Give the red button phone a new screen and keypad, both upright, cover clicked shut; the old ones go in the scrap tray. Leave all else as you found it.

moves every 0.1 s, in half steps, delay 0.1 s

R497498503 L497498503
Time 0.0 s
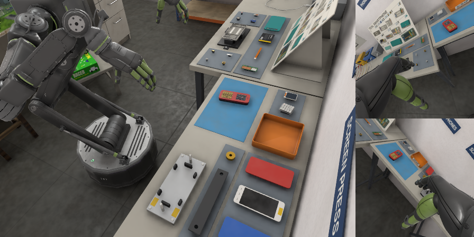C547 R454617402500600500598500480096t515488623i521606624m504606625r487607622l472604602e370602375 L480620502499600501402499520096t515512623i521394624m504394625r487393622l472396602e461592581

B503499496
B510496487
B521492475
R506500497 B531487463
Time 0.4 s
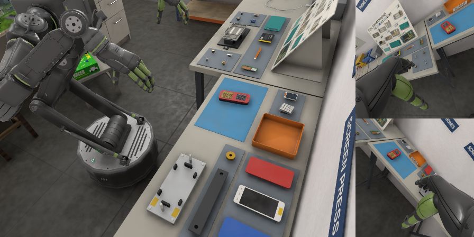C547 R453616397500600500597500476096t515488623i521606624m504606625r487607622l472604602e368602372 L483619496500600500403499524096t515512623i521394624m504394625r487393622l472396602e468592575

B540483452
B546480444
B550478438
B553477435
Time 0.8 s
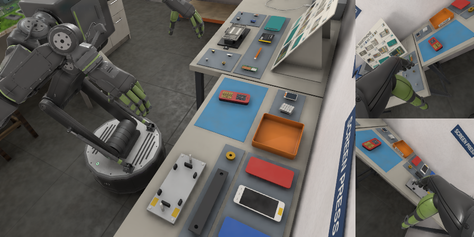C547 R451617370499600500592501460096t515488623i521606624m504606625r487607622l472604602e363602361 L497620463499600501408499539096t515512623i521394624m504394625r487393622l472396602e494592544

B554476434
B552477435
B548479439
B543481446
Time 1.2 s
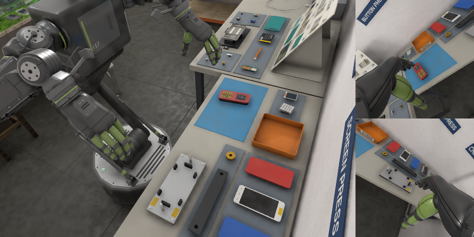C547 R442617340500600501582501443096t515488623i521606624m504606625r487607622l472604602e353602349 L505620422499600501418499557096t515512623i521394624m504394625r487393622l472396602e518592503

B537484455
B529488465
B519493477
B508497490
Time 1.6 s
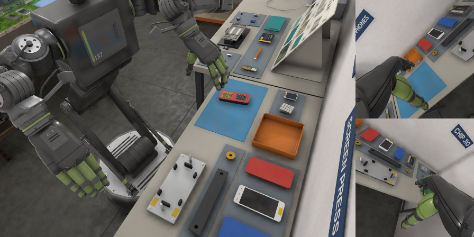C547 R434617324500600501575501434096t515488623i521606624m504606625r487607622l472604602e347602343 L506620399500600502425499566096t515512623i521394624m504394625r487393622l472396602e528592478

hold
L499496507
hold
hold
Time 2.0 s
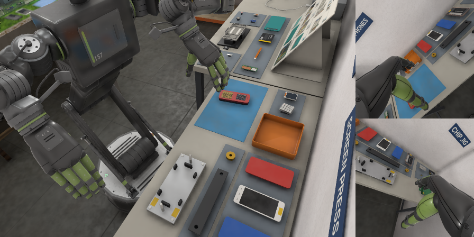C547 R433616325500600500575500434096t515488623i521606624m504606625r487607622l472604602e347602343 L506619400500600501425499566096t515512623i521394624m504394625r487393622l472396602e528592477

hold
hold
hold
hold
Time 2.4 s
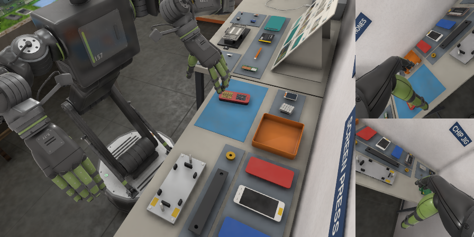C547 R434617324500600501575501434096t515488623i521606624m504606625r487607622l472604602e347602342 L506620398500600501425499566096t515512623i521394624m504394625r487393622l472396602e528592477

hold
hold
Li499500500m500504500
Li498500500m500524497r500516501l500505502
Li496500500m501551480r500543492l502529507
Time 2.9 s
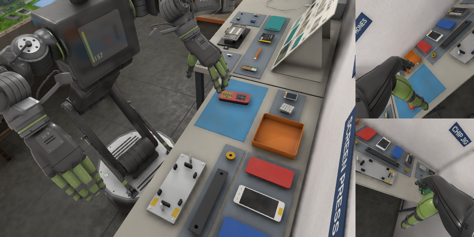C547 R434617324500600501575501434096t515488623i521606624m504606625r487607622l472604602e347602342 L506620399500600501425499566096t515512623i521394624m504396625r487394622l472396602e528592477

Li495500500m502555456r502562465l506558491
Lm502535456r503548448l507559463
Lm501512473l505533455
Lm501503492l501507466
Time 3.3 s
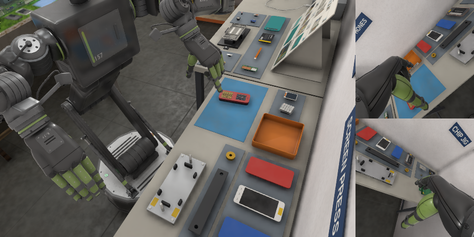C547 R434617324500600501575501434096t515488623i521606624m504606625r487607622l472604602e347602342 L506620399500600501425499566071t515512623i516396624m506455581r490459580l479460583e528592477

Lm500501495l500500489
Lr500500495l500500495
Rt511507502i500505498m500502500
Rt543533499i502515493m500510498r499506498l499501499
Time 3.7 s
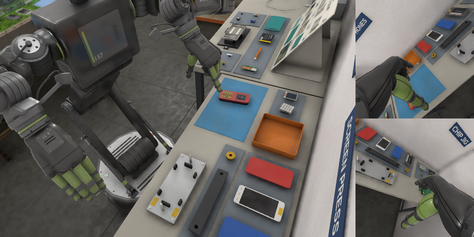C547 R434617324500600501575501434096t515488623i521606624m504606625r487607622l472604602e347602342 L506620399500600501425499566071t515512623i515396624m506456575r490460568l479461561e528592477

Rt559563483i504530481m500524494r498514495l496506496
Rt545585463i505529479m500538483r497528485l492513489
Rt502586452i504524478m500535480r496530480l491515487
Rt484556466m501517488l492513487
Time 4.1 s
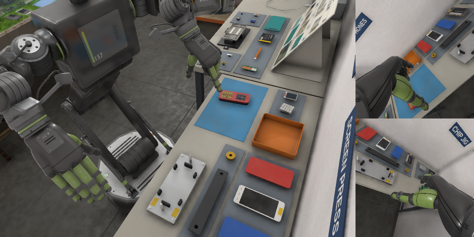C547 R434617324500600501575501434061t579560601i525635606m504639615r485628612l467611598e347602342 L506620399500600501425499566071t515512623i515396624m506456574r490460566l478461560e528592477

Rt484526484i501504496m501508492r498507494
Rt492507497i498496505m500499500r500499500l497504495
Rt495491507i492468523m499472516r501481514l498501498
Rt489476512i491434528m499419514r503436517l503470514
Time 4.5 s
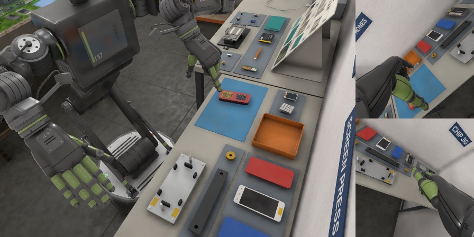C547 R434617324500600501575501434028t561600577i525638603m504650606r483640603l461618591e347602342 L506620399500600501425499566071t515512623i515396624m506456574r490460566l478461560e528592477

Rt478462509i494424519m502400476r506407487l512432502
Rt464457497i498438503m503427455r506422454l516425473
Rt467458496i500470497r504462452l510452457
Rt468456494i500488498l506486467
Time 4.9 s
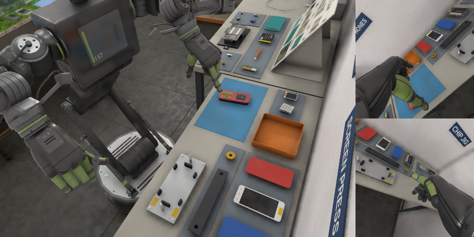C547 R434617324500600501575501434000t553588589i516561628m506545586r489542584l473542583e347602342 L506620399500600501425499566071t515512623i515396624m506456574r490460566l478461560e528592477

Rt473460492i499494499m500499494r501499492
R502498504t474459490m500500495r500501495l501500495 Lt500497501i500503501
R510500515499498499500t473458490i499494498 L506506508500508500500t500488501i500512501
R521504530498496496500t485457485i498496499l500501499 L516514515499518499500t500489501i500512501
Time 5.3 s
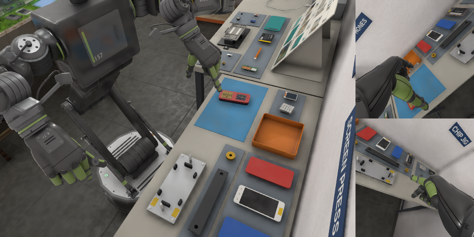C547 R434617324500600500575500434000t535589594i516555627m506544575r490540567l477538560e348602342 L506620399500600501425499566068t515511623i515398625m506456574r490460566l478461560e529593478

R538508553496496493500t491467495i498497499 L531526526497532500500t500488500i500511497
R553512569494494492500t495488499i497502500 L541536533497544500500t500491496i500510489
R562512577494492489500t496492499 L548542537497550500500t500489489i500506491
R563514581493492488500i498499500 L549544538497552500500t500495493i500503492
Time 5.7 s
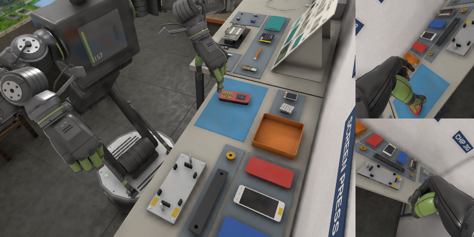C547 R444619336505600497578494438000t527547581i517551625m506544574r490540566l477539560e356607340 L513627404500600500446500584043t515495623i515416619m506456574r490460566l478461560e531599496

R562516583493492488500t498497499i498498499 L548544537496554499500t500498494i500501495
R562516580494492489500i499498499 L548544537497554497500t500498498i500502499
R562516580494492489500t498499500 L554548539497552497500t500489497i500509499m500500498r500499498l501500498
R563516581493492488500t499500500 L559554542496552499500t500497499i500502500m501500500r500499500l501500500
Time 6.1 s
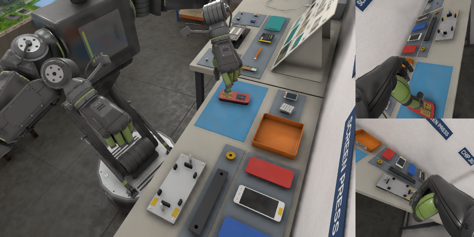C547 R458623353515599493580484443000t525543580i517546624m506544574r490540566l477539560e373614338 L524637411500600498483502598037t516489615i515418614m506456574r490460566l478461560e529605512

R563516581493492488500i498502501 L557556542496554499500t500493499i501507498m500500498r500500499l500500499
R562516580494490489500 L548556537497554497500t501489498i502510496m500500497r500500497l500500498
R562514580494490489500 L536550529497548497500t499504499i499496500m500500501r500500501l500500501
R561514579494492486500t498501500i499501500e586516523 L523542519499542499500t500507498m500500502
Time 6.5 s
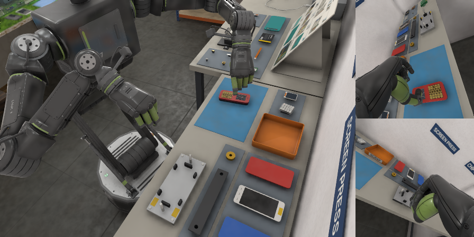C547 R473627370524596489582474450000t524544580i517548624m506544574r490540566l477539560e393620341 L536650420498600496521505598020t516478613i517429611m506456571r490460564l479461558e527610517

R559516580494492486500i499500500e581498521 L512536511499526499500r500500502l500500502
R559516580494492489500e581476519 L504532504500510497500t500504499i500496500
R561516579494492489500t499500500e581460519 L500520503
R562516580493492488500t499500500i500499500e583452523
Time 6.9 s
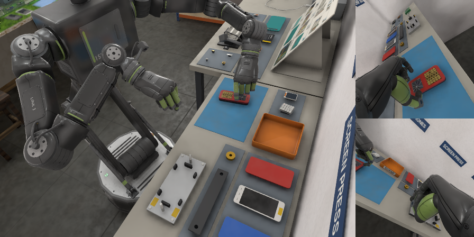C547 R487630388533593486582464456000t522544580i517549625m506544574r490540566l477539560e412616345 L539658422498600495537505593035t515488612i515419613m506456574r490460566l479461560e526612516

R562516580494490486500e582446530 L497498500500500500500
R561514579495490487500e579450538
R559516577494492489500e581444548
R559516577494492489500e581432560
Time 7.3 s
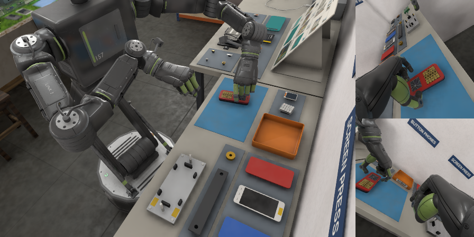C547 R502634405542589484581455464000t521544580i517548624m506544574r490540566l477539560e430604354 L539658422498600495537506593036t515488612i515418613m506456574r490460566l479461560e526613516

R560518576494492489500e577430570
R563524573494492489500e570434577
R559530560494492489500e558446576
R554534545495492490500e546458573
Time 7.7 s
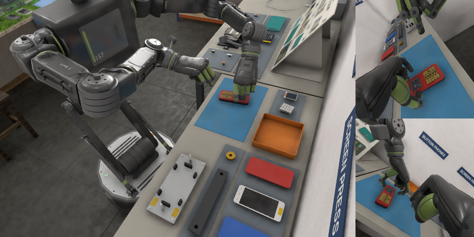C547 R516639421551584481579446471000t521544580i517548624m506544574r490540566l477539560e446590370 L539658422498600495537506593036t515488612i515418613m506456574r490460566l479461560e526612516

R546538524498496493500e533478558
R538538509e523494543
R527538501e515502531
R518528495e509502520
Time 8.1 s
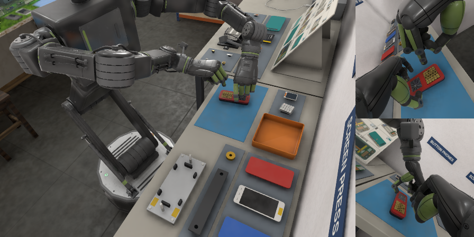C547 R527648426554582481577442474000t521544580i517548624m506544574r490540566l477539560e451587381 L539658422498600495537505593036t515488612i515418613m506456574r490460566l479461560e526612516

R510514495e505502510
Re502498504
hold
hold
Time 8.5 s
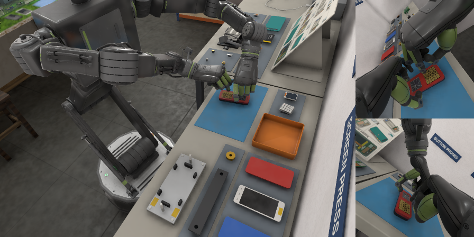C547 R529652425554582482577442474000t521544580i517548624m506544574r490540566l477539560e452587382 L539658422498600495537505593036t515488612i515418613m506456574r490460566l479461560e526613516

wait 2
R496498499
R494496500 L496496499
R494496500
hold
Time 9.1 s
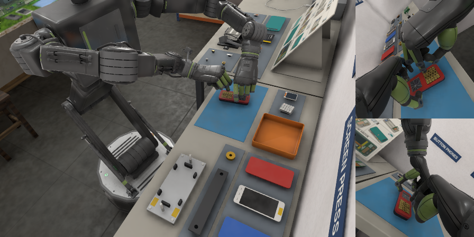C547 R529651425554582482577442474000t521544580i517548624m506544574r490540566l477539560e452587382 L539658422498600495537506593036t515488612i515418613m506456574r490460566l479461560e526612516

hold
R507504501500498500500 L493506504
R514510502500496500500e506500514 L489514506500498500500
R509514503e508498518 L493518504
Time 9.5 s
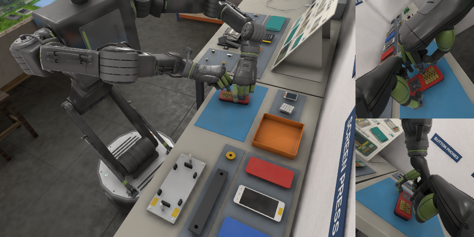C547 R530653425555582482578443475000t521544580i517548624m506544574r490540566l477539560e452587383 L538660422498600495536506593036t515488612i515418613m506456574r490460566l479461560e526613517

R501514501e506502514 L497516503
R499512499e503500508 L497510500
R497510500m500500501e503500508 L496506499
R497510500e503500508 L496506499
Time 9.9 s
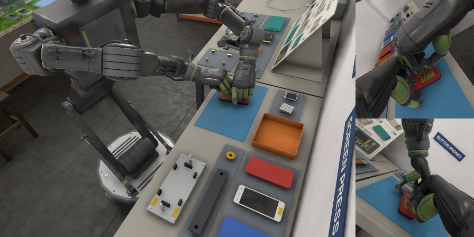C547 R531656426555582482578442475000t521544580i517548624m506544574r490540566l477539560e453587385 L538663422498600495536505593036t515488612i515418613m506456574r490460566l479461560e526614517

R497510500e503500508 L497504500
R497508500e503500508 L497504500
R497506500
hold
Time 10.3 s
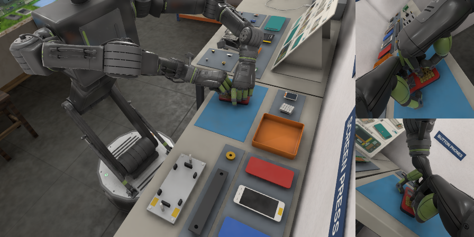C547 R531658426555582482578442475000t521544580i517549625m506544575r490540566l477539560e454587387 L538663422498600495536505593036t515488611i515418613m506456574r490460566l479461560e526614517

R499504499
Lt501495495i501505494
Ri500498499
L499502499i501504496
R497504500i500497499 Lt499502502i500504500
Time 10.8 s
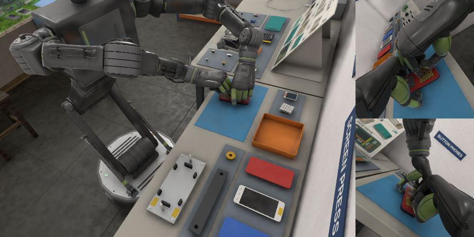C547 R531658426555582482578442475000t521544580i517549625m506543575r490540566l477539560e454587387 L538664423498600495536505593029t516484607i516423608m506456574r490460566l479461560e525614517

Ri500501500 Lt500499500i500501500
Ri500500501 Lt501490498i501508498m500500499r500500499l500500499
Ri500499500 Lt502480493i503515494m500500497r500500497l501500497
Ri500499500 Lt502475491i503520491
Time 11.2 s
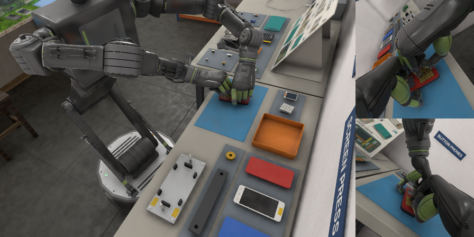C547 R531658426555582482578442475000t521544580i517549625m506543575r490540566l477539560e454587387 L538664423498600495536505593027t516483607i517425607m506456573r490460565l479461559e525614517

Ri501497499 Lt502477493m500500497r500500497l501499497
R497508500 Lt502477492i504522491m500500497r500500497l501500497
R497514500i501497499e503504508 Lm500500497
R497518500i500497499e505504513 L497492497m500500497r500500497l500500498
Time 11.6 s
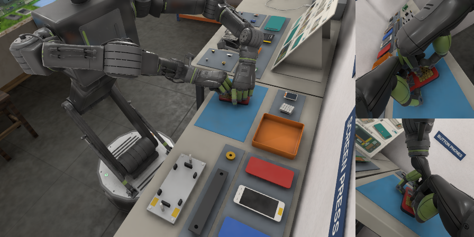C547 R531658426556581482577442475000t521544580i517549625m506543575r490540566l477539560e454587387 L538664423498600495536505593026t516482608i517425607m506456569r491460561l480461555e526614517

R497522500i500496498e503506508 L497488497
R499524499e505512510 L497484497m500500497r499500497l500499498
R499526499i501495498e505514510 L497482497
R499528499i501492498 L497476497t502477490m500500497r500499498l500499498
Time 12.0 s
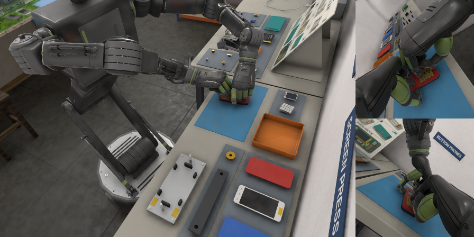C547 R531658426557580482577441475000t521544580i517551625m506544575r490540566l477539560e454586389 L538663423498600495536505593026t516482608i518425608m506456566r490460558l479460553e526614517

Ri501494498 L497480497
Ri501494498
R500526497i501493497 L503498500m500499499r499499499l500499499
Ri501495498
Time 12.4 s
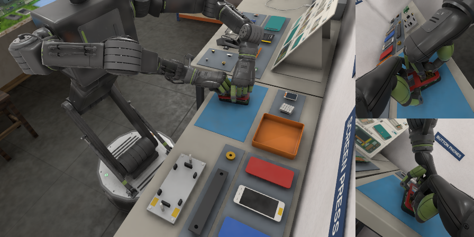C547 R531658426557580482576441475000t521544580i517549625m506544575r490540566l477539560e454586389 L537660423498600495536506593025t516480607i518424608m506456564r490459557l479459551e526613517

Ri501495498
Lt502478492r500498499
Rt499500500
L503500497
Ri501495498
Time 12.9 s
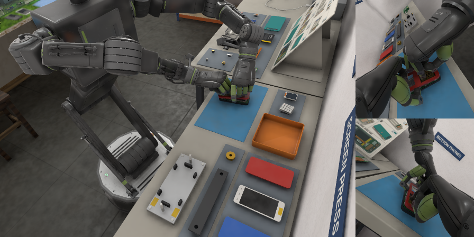C547 R531658426557580482577441475000t521544580i517549625m506544575r490540566l477539560e454586389 L538660423498600495536506593026t516481607i518424608m506455563r490457556l478459551e526613517

L503500497
Rt500499500
hold
hold
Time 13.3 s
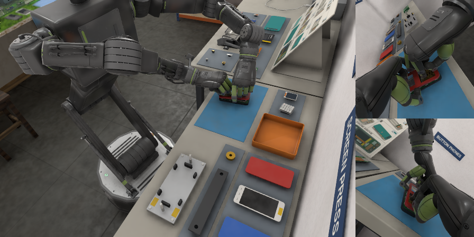C547 R531658426557580482577441475000t521544580i517548625m506544575r490540566l477539560e454586389 L538660422498600495536506593026t516481607i518424608m506455563r490457556l478459551e526613517

R496508499e498508493
R494486500t501500500e491502475
R484456502502498507500e483500457 L499494499
R465432505503498508500e477502446 L494484500
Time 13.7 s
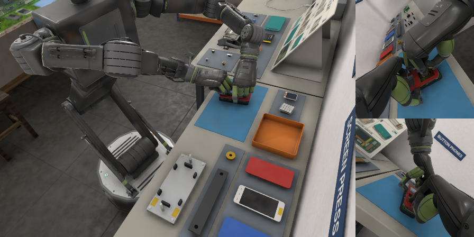C547 R530654426553583483579444475000t521543581i518544623m506544575r490540566l477539560e452587384 L539660422498600495536506593026t516481607i518424608m506455563r490457556l478459551e526613517

R434438506503500511500t500501500i499504501e471512437 L493476502
R410460506505498515500i499505502e468532437 L494474497e504486498
R405474490506498520500i499505502e461534433 L492482485503500500500
R410480468505498521500i500502501 L488490469504500498500
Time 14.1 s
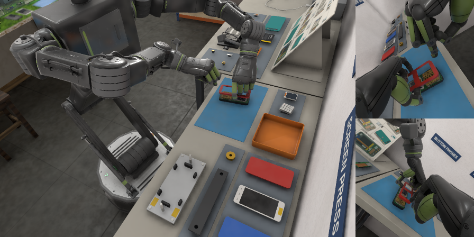C547 R513644426544589487585454474000t521544581i517547624m506544575r490540566l477539560e445591369 L538656421498600495536505593026t516481607i518424608m506455563r490457556l478459551e527611516

R419486443505498521500i500501500 L481496452507500498500
R425488427505498521500 L475494441507500498500
R429490420506498520500 L474498437
R434490419506498520500i500499500 L475506441
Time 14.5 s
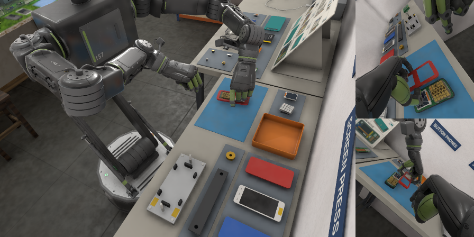C547 R496642412530595491591468474000t521544581i517548624m506544575r490540566l477539560e430586353 L533656409499600500536501593026t516481607i518424608m506455563r490457556l478459551e529611504

R440492424506498520500i500500501 L482522458500500497500
R447492434505498518500i500499500 L489534476
R460494452502498513500i500501500 L494536492
R474496470502498507500i500501500 L496528499
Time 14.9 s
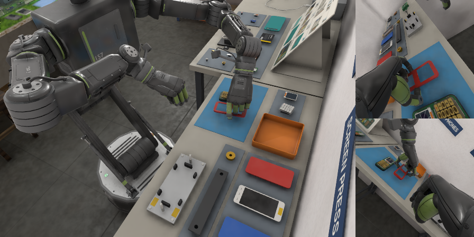C547 R484641398519598495595481474000t521544581i517547624m506544575r490540566l477539560e412581343 L531662403500600500536500593026t516481607i518424608m506455563r490457556l478459551e528615498

R487496485502500504500 L499516501
L499508501t503478492i502522491
Ri499502501
L497500500t502483494i502517494
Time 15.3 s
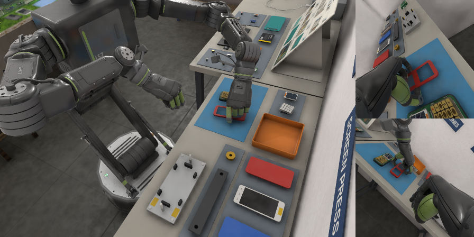C547 R483641396517599496595483474000t521544581i518546624m506544575r490540566l477539560e409581342 L531665403500600500536500593026t517481607i516424607m506455563r490457556l478459551e528616498

Lt500494499i502506499
Lt499501500i502499500
L497498500t498503500i501498500
Lt498505501i500496504
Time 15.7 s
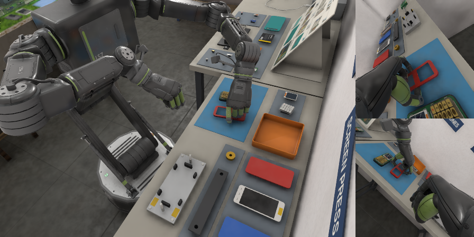C547 R483641396517599496595483474000t521544581i517548624m506544575r490540566l477539560e409581342 L531665403500600500536500593029t517482607i518422608m506455563r490457556l478459551e528616498

Lt498507503i498496505m500501505r500502504l500500503
Li497495505m500502507l500501503
Lt500502501i497494504m500502508r500502507l501502506
Lt500502503i497491506m500500506r500500504l500501503
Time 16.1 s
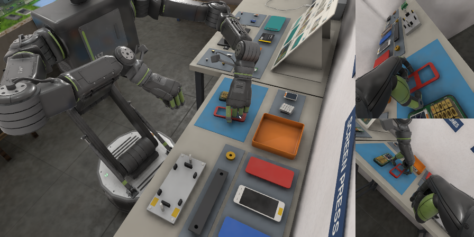C547 R483641396517599496595483474000t521544581i517548624m506544575r490540566l477539560e409581342 L530664403500600499536501593033t515488610i516422611m506457570r490459560l478460554e528616499

L501500499t500501503i497490506m500499504r500500504
L501496499i497489506r500500502l500500502
L500500500503498500500i497488504r500500502
Lr500500502
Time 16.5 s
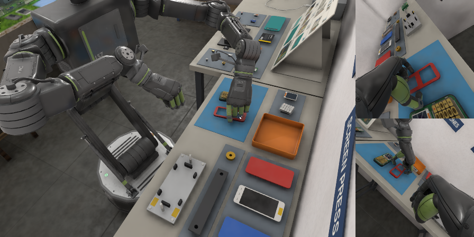C547 R483641396517599496595483474000t521544581i517548624m506544575r490540566l477539560e409581342 L531663403500600499536501593037t515489613i515418617m506456574r490459564l478460558e528615499

Li498491501l501500502
Lr500501501
L499504499i499492500
L499490499l500501501
L500474503i500494499
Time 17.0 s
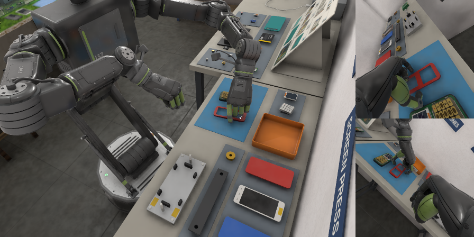C547 R483641396517599496595483474000t521544581i517548624m506544575r490540566l477539560e409581342 L531662403500600500535501593040t515489613i513411617m506456574r490460566l479461560e528615498

L506460517i501503497
L515456533t501495494i502510493
L523470549i503516491e503480538
L529488557t501495495i502508493e499486545
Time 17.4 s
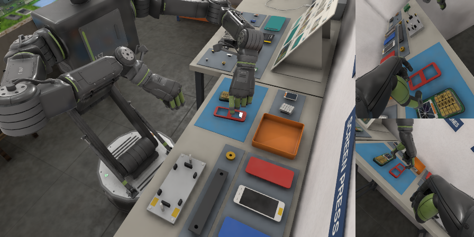C547 R483641396517599496595483474000t521544581i517548624m506544575r490540566l477539560e409581342 L534655409500600500535500594032t516485608i515420611m506456574r490460566l479461560e529611504

L530500558t501496498i501505497e496494543
L527506553
R497500500 L518510536t500495500i500507499m500500499r500500499l500499499
L509512520t500498500i500502500m500500501r500500501
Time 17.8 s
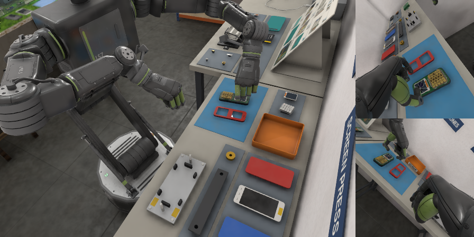C547 R483641396517599496595483474000t521544581i517548624m506544575r490540566l477539560e409581342 L540656420500600500535500594025t516481606i516426607m506456574r490460566l479461560e528611513

L502506507t500494499i501506499m500500499r500500499
Lt501500500i500498501m500500501r500500501
L497498500
hold
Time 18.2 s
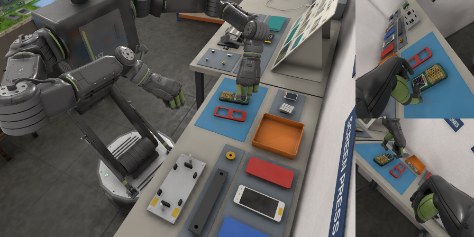C547 R483641396517599496595483474000t521544581i517548624m506544575r490540566l477539560e409581342 L541657421500600500535500594021t517478606i517427608m506456574r490460566l478460559e527611513

Lt500501500
Ll501501501
hold
L494496500
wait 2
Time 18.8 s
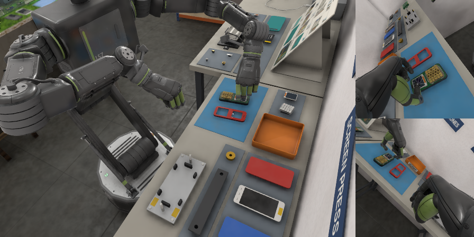C547 R483641396517599496595483474000t521544581i517548624m506544575r490540566l477539560e409581342 L541657421500600500535500594023t517479606i517426608m506456574r490460567l479461560e527611513

hold
L500508500
L500518500500502500500
L499522499
L499520499
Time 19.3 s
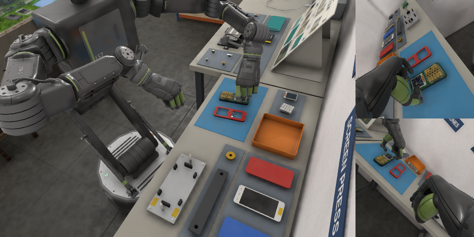C547 R483641396517599496595483474000t521544581i517548624m506544575r490540566l477539560e409581342 L541660421500600500536500593023t517479606i517426608m506456574r490460567l479461560e527612513

L497514500
L496506499
L496502499
hold
